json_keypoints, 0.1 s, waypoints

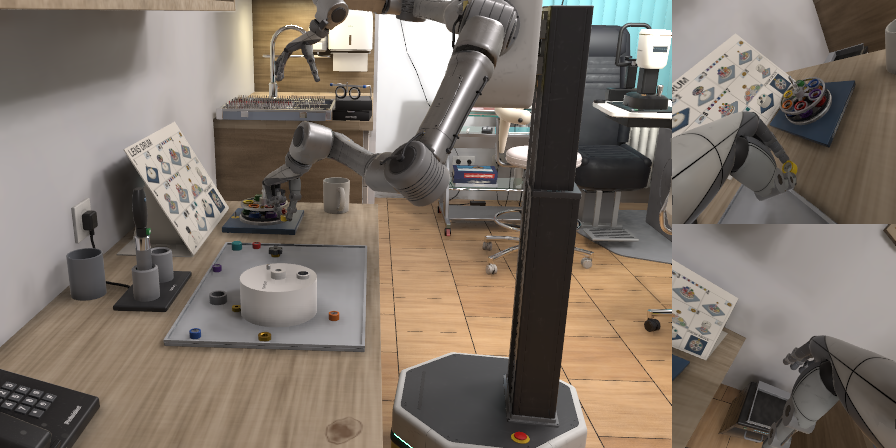R 634 -296 379, 0 0 -100, 100 -8 0, 104, tips 9 -10 133, 25 112 135, 7 113 135, -11 113 131. L 552 193 83, -1 0 -100, -89 46 1, 6, tips 16 -35 134, 17 -66 136, 7 -48 68, -11 -46 61. Base. Camera 118 1794 574, 18 -94 -30, -98 -19 1
{"right": {"points": [633.4, -295.9, 499.4, 572.1, -290.8, 379.3, 695.3, -301.1, 379.5], "thumb": [8.8, -10.0, 133.1], "index": [24.9, 112.2, 134.9], "middle": [6.5, 112.7, 135.3], "ring": [-11.4, 113.1, 131.3]}, "left": {"points": [552.6, 193.6, 203.2, 539.8, 199.5, 83.3, 563.3, 187.4, 83.1], "thumb": [16.0, -34.6, 133.9], "index": [16.5, -66.5, 135.7], "middle": [7.0, -48.1, 68.3], "ring": [-10.6, -45.5, 60.9]}, "base": [0.0, 0.0, 0.000]}

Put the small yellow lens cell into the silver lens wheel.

{"right": {"points": [633.4, -295.9, 499.4, 572.0, -291.0, 379.3, 695.3, -300.8, 379.5]}, "left": {"points": [606.2, 136.0, 216.7, 596.8, 140.1, 96.7, 614.9, 131.6, 96.7], "thumb": [16.8, -45.9, 130.8], "index": [18.7, -55.3, 132.2], "middle": [6.9, -48.5, 67.8], "ring": [-11.1, -46.2, 60.3]}}
